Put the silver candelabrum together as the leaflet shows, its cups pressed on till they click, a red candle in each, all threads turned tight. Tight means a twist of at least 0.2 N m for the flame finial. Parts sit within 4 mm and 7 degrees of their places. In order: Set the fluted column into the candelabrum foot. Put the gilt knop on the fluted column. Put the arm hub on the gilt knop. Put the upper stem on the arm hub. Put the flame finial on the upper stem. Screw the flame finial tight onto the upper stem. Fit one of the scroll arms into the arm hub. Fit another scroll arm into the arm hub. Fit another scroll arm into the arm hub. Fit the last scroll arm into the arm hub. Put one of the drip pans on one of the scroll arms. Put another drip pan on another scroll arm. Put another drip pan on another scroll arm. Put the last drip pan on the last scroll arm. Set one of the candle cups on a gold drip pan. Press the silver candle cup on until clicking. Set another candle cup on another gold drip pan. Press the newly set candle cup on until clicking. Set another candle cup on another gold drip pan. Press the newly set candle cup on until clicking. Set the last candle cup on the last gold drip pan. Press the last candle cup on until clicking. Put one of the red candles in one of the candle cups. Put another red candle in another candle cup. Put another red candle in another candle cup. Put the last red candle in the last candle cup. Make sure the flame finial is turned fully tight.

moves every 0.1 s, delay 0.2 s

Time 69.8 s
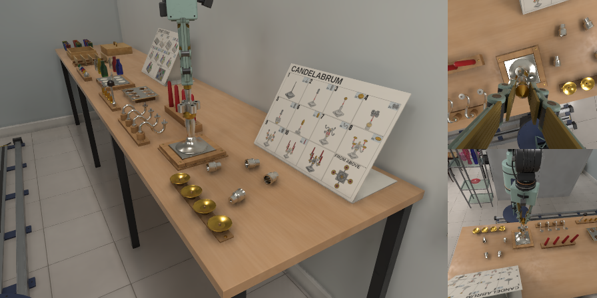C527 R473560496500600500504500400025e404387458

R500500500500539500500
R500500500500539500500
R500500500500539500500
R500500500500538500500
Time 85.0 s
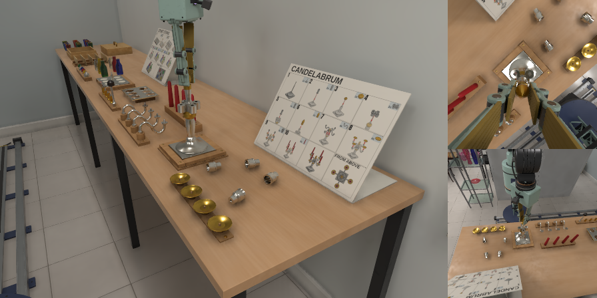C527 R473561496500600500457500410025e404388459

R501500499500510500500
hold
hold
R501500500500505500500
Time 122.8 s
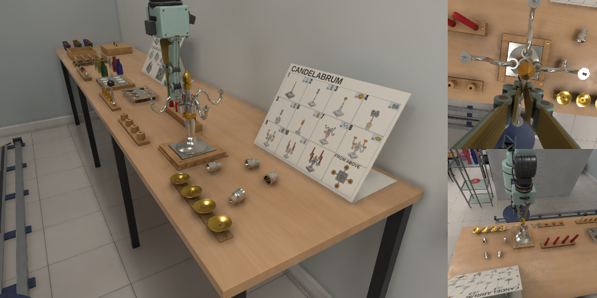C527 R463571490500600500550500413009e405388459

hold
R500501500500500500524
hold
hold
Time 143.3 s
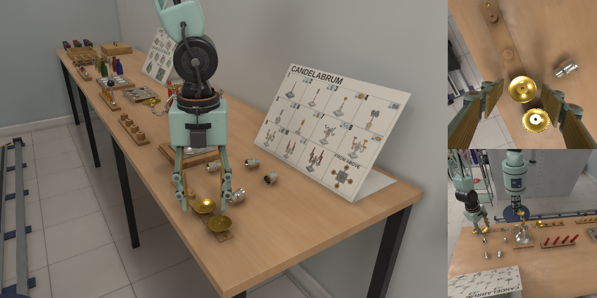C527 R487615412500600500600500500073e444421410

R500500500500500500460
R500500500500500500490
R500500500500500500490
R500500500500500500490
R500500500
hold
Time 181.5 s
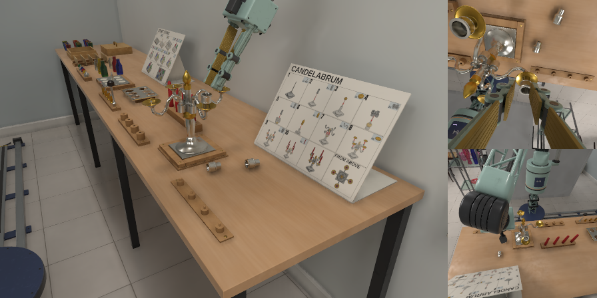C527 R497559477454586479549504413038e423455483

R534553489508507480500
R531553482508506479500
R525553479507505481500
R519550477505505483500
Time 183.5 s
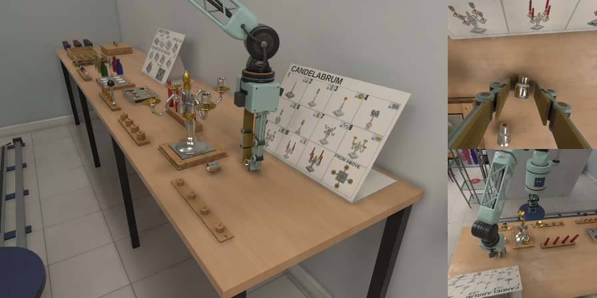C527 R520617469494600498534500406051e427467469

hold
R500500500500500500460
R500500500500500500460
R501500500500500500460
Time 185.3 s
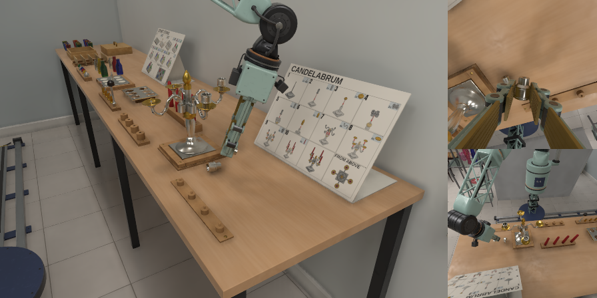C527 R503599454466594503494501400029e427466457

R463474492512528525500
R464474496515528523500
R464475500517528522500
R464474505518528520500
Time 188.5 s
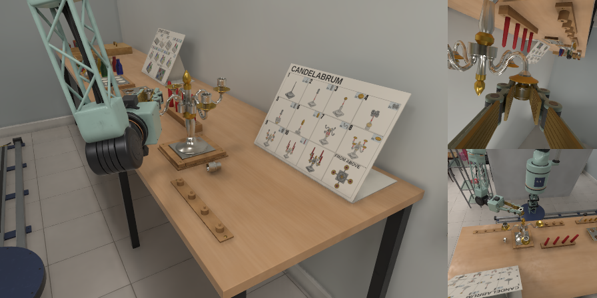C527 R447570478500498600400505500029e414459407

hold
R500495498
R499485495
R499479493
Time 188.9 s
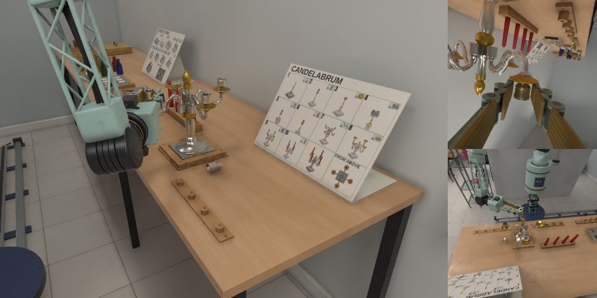C527 R447570478500498600400505500037e414459407

R499480493
R500487495500499500476
hold
R500501500
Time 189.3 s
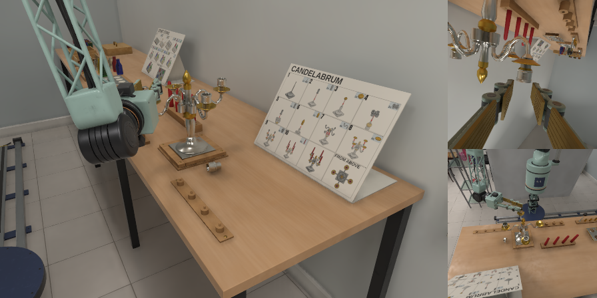C527 R446561475500499600400505500037e411452406

R500502500
R500503500
R500506500
R499508500
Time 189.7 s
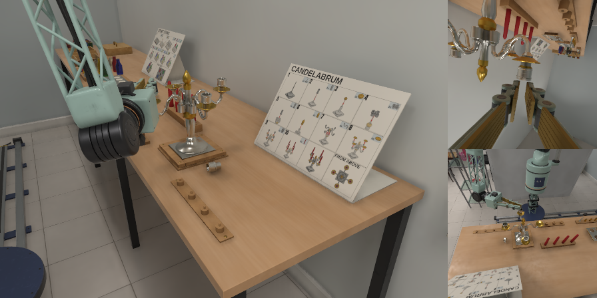C527 R446561475499498600400505500013e411451406

R499508500
R499509500
R500511500
R500510500
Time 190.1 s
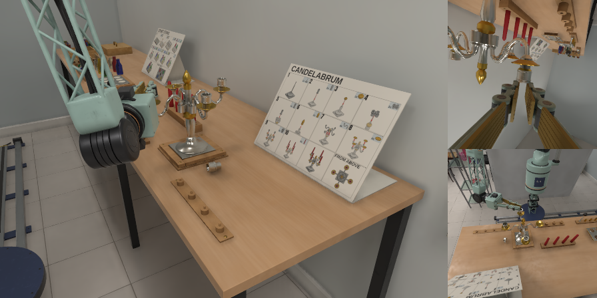C527 R446564475499497600400505500014e411454405

hold
R501506501
R502500502
R502495502
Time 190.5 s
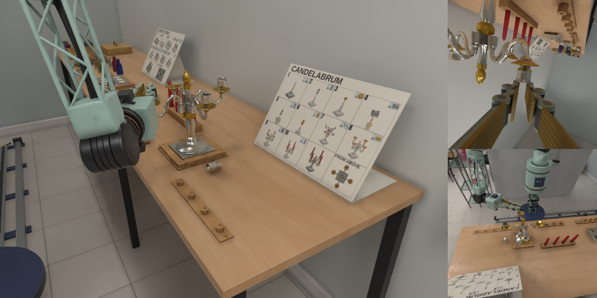C527 R446564474499496600400506499014e412456405

R502493502
R501493501
hold
R500499500
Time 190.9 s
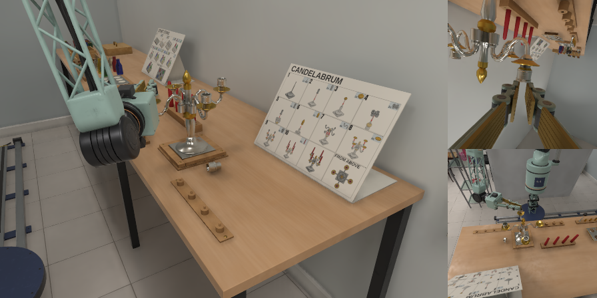C527 R446562475499498600400505500013e411453405

hold
hold
R505497486496505501538
R512496473491511501500
R521507468484518502500
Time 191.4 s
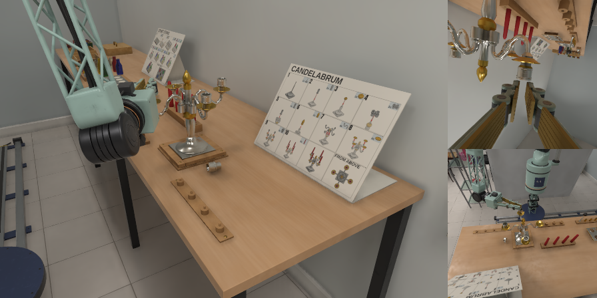C527 R446561475499498600400505500013e411451406

R531525473478524504500
R532533479476528507500
R529535485475529510500
R525534492475528512500
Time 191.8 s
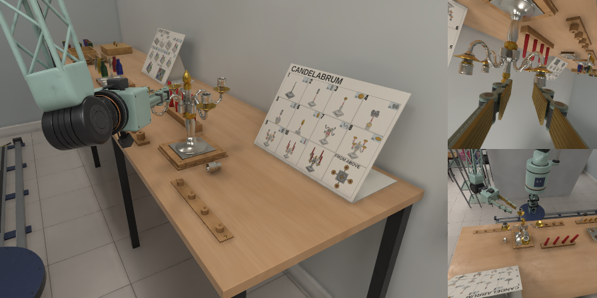C527 R455566463524518595403503523050e402438399

R522533495476527514500
R521534498478527516500
R522536501480527518500
R523539504481527519500
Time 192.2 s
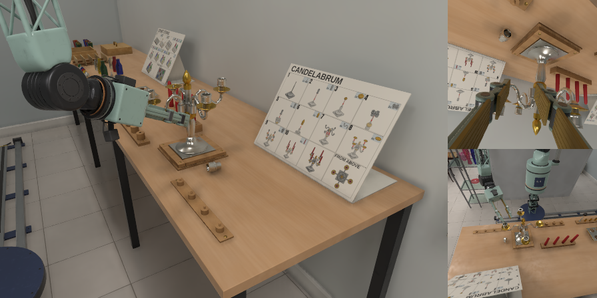C527 R467581458551550569419501559051e399423410

R525542505483526520500
R522539507486522517500
R517529508490515511500
R510516506494509505500
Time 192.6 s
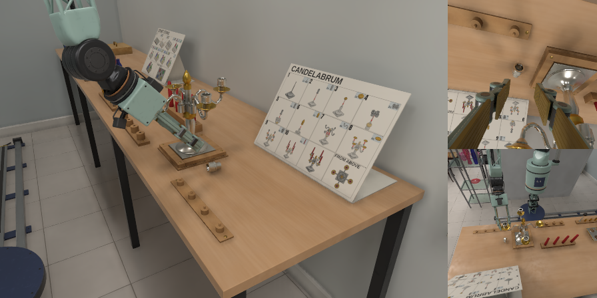C527 R477598459553577536447497585051e404419435

hold
hold
R501499500498501500500
R501501500
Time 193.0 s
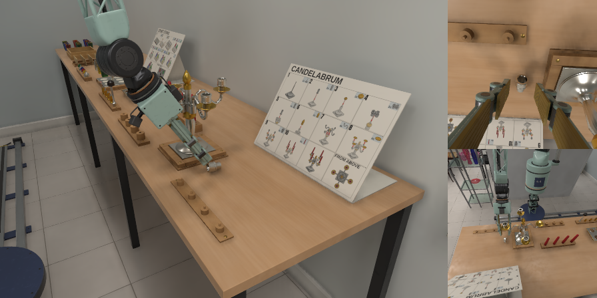C527 R482607461548585523459498591051e408422446

hold
R503505501
R508513504
R511519505
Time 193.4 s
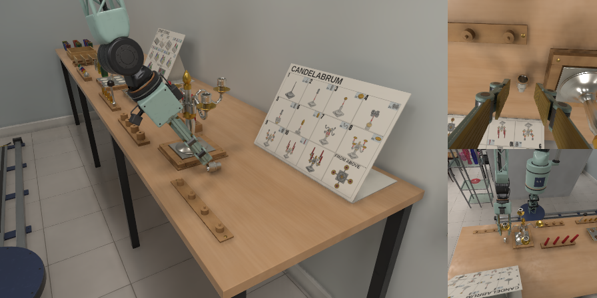C527 R482607461548585521460500592051e408422447

R511521505
R510518504
R507513504
R505506502
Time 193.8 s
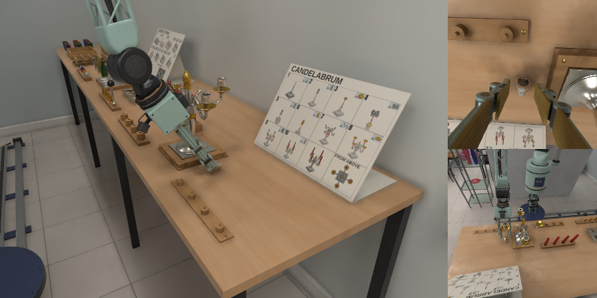C527 R486614463548585521460500592051e412429449

R502502500
hold
R499500500500500500460
R500500500500500500460
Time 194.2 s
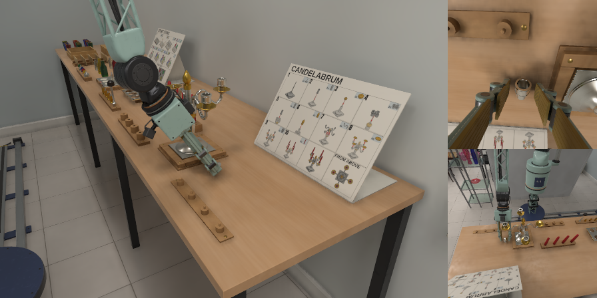C527 R489618464548585521460500592051e414433450

R500500500500500500460
hold
R500500500500500500460
R500500500500500500469
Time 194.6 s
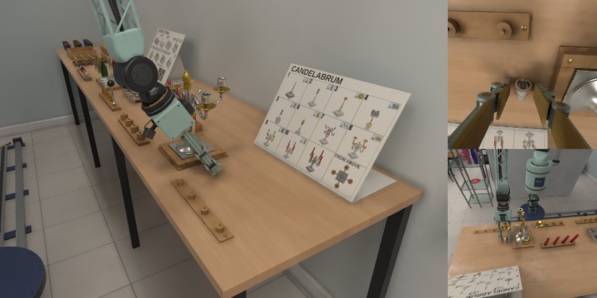C527 R488618464548585521460500592042e414433450

hold
hold
R500486500
R499470499
R494456498499499501500
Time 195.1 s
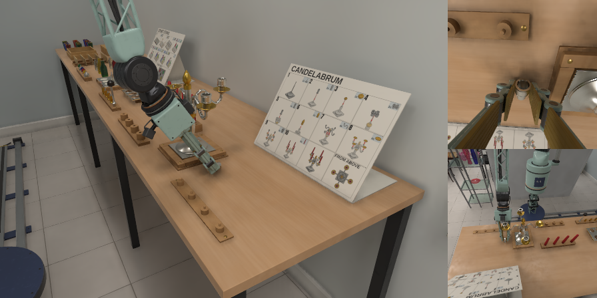C527 R488618464548585521460500592029e414433450

R489453497499498503500
R482458495498497505500
R477467494497496507500
R476476495497496507500
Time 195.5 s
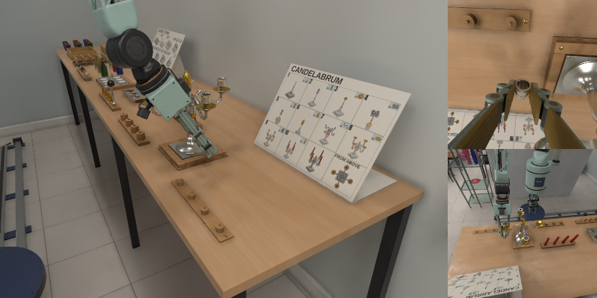C527 R486601463548585521459501591029e406418450

R477480496497496507500
R479484497497496507500
R481487498497496507500
R481489498497497506500
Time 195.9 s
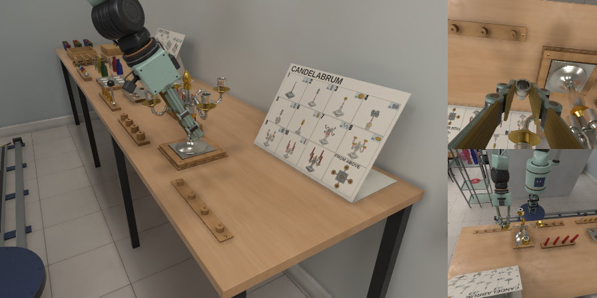C527 R476588461539590519454501589029e396404450

R482490498497497506500
R482491499497497506500
R483491500497497506500
R483491500497497505500
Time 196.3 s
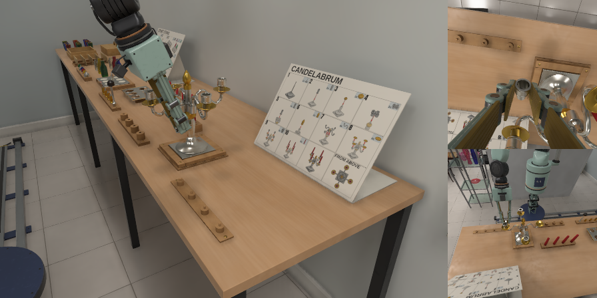C527 R469582460531593517449501586029e391397451

R481491499496496506500
R481490500495496507500
R479489500495496507500
R476488501494495508500
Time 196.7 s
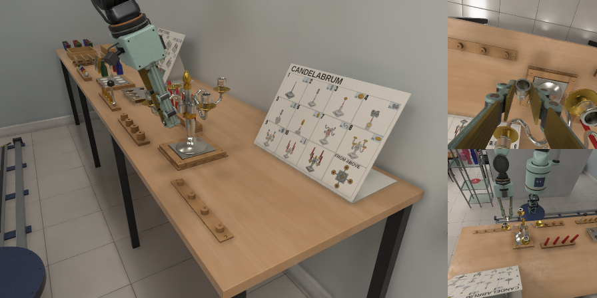C527 R462579460525596515446501584029e386392453

R475486502493494509500
R471484504491493511500
R466483506489492512500
R463480510487491513500
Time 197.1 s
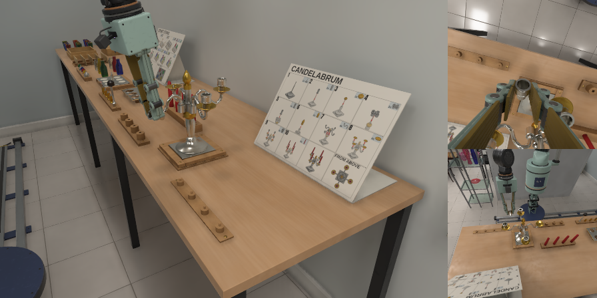C527 R451572460513599508439501579029e381386457

R461477519485490515500
R461474527482488517500
R471476535480488516500
R485480540481489514500
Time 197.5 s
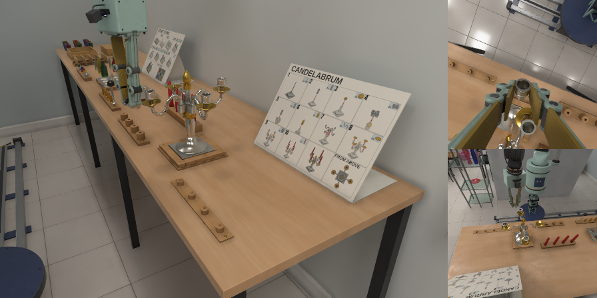C527 R437565464499600495430502571029e374380469

R496485544482490513500
R506489548482490512500
R516493551482490511500
R524497551481490510500
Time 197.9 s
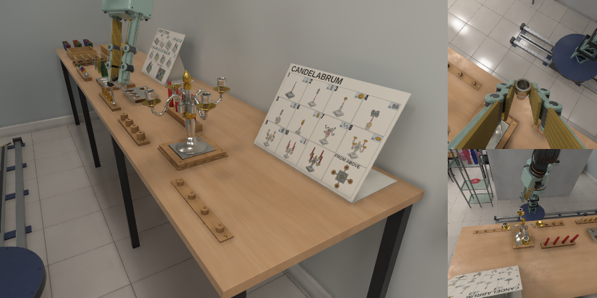C527 R427554480482593468418504557029e374383493

R529500549481489508500
R532504546483490506500
R534507543484491504500
R536512539485491503500
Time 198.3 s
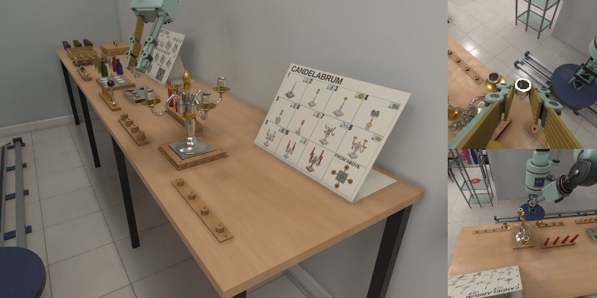C527 R437551504474576440409502542029e384402519

R535517536487492503500
R531521530489493502500
R522524519492494500500
R511521509
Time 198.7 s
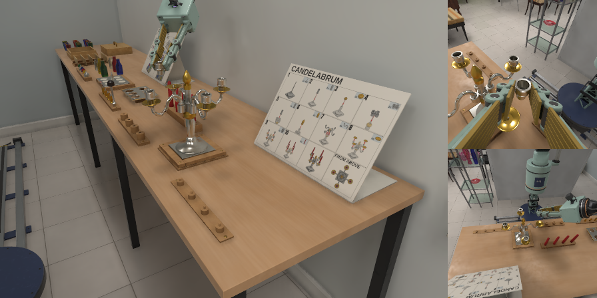C527 R452555521476561424405502532029e393429539

R504511503499497499500
hold
hold
hold
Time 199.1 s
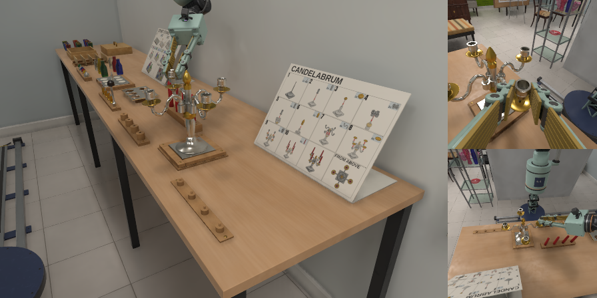C527 R459563526480554418404504526029e397445546

R500503500500500499500
R501506500
R501507501
R500507501
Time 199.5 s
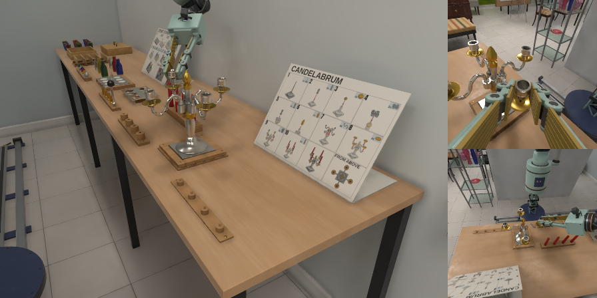C527 R459563526481555419404504526029e396444546

R500506500
R500507499
R500505500501500500500
hold
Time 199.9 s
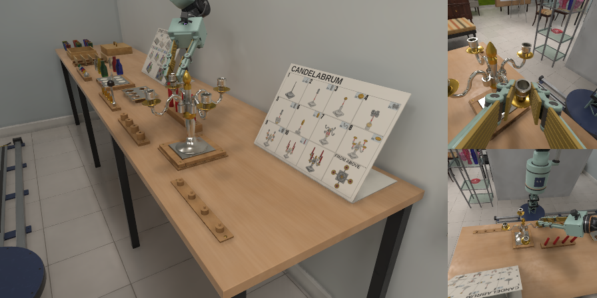C527 R459566527481555418404505526029e397446546

hold
hold
R500500500500500500510
R500500500500500500508
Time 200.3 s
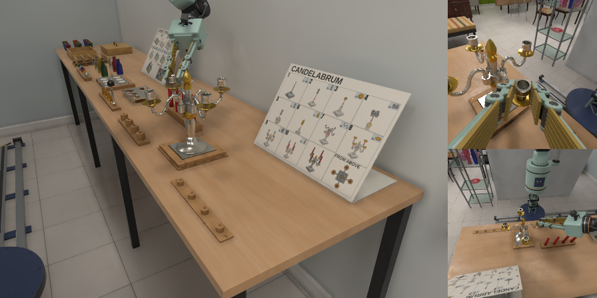C527 R459567527481555419403505526029e397446546

hold
hold
R500494499
R499484498
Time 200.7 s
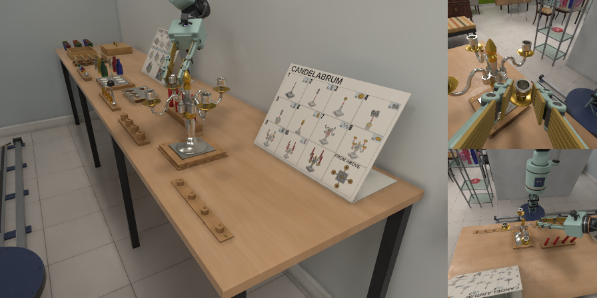C527 R459567527481555419403505526038e397446546

R498479497
R498479498
R499487498500500500476
hold
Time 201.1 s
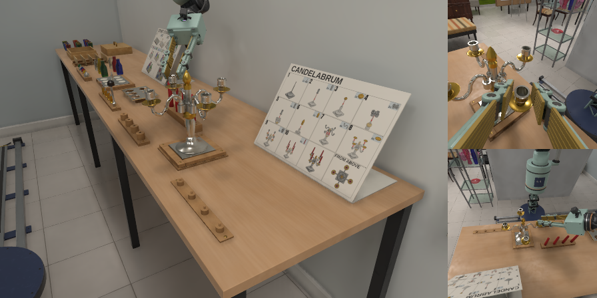C527 R458562526481555419403505526038e396441545

hold
R500502500
R500503500
R500506501
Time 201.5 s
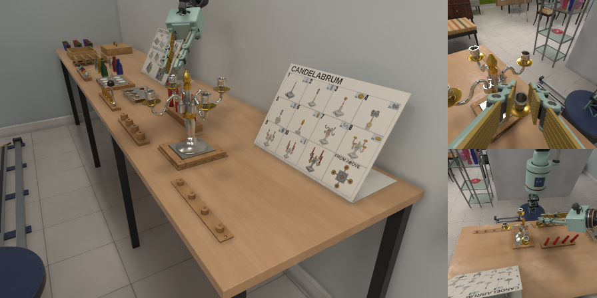C527 R458558525481556419403505525019e395438544

R500508501
R499508501
R499508500
R500510500500500500500
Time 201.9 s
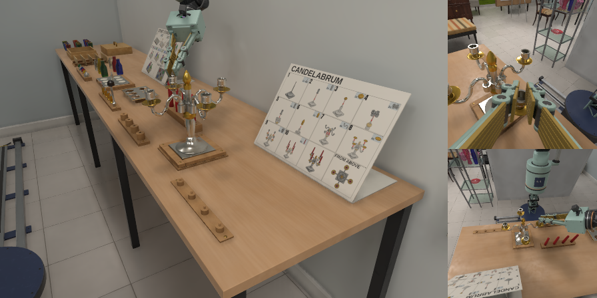C527 R458560526481555419403505526014e395440545

R500510500
R500509499
R500505498
R501499498
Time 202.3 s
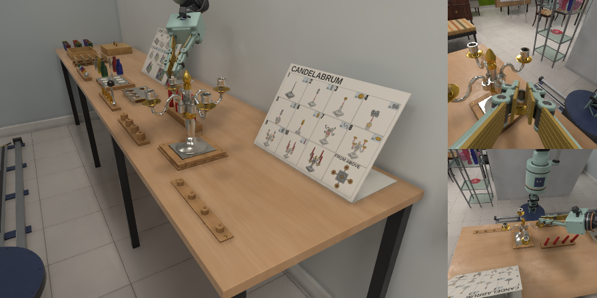C527 R458562526481555418404505526014e396442546

R501494497
R500492498
R500493499
hold
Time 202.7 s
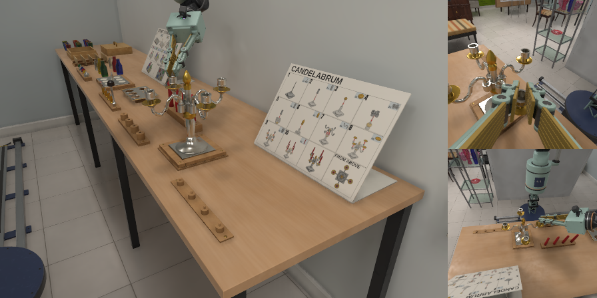C527 R458561526481555419403505526014e396441545

hold
hold
R505498511508498499530
R511499522517495497500
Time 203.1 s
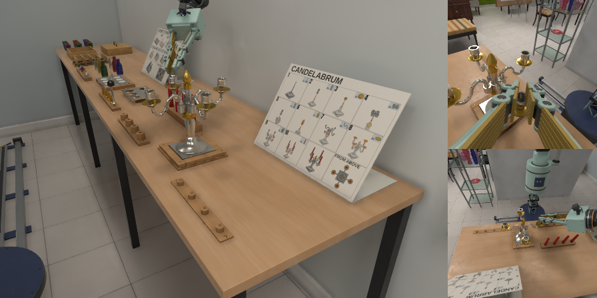C527 R458559525481555419403505526014e395439544

R513506525525493496500
R515518525532491496500
R515523522536490496500
R513523520538491497500
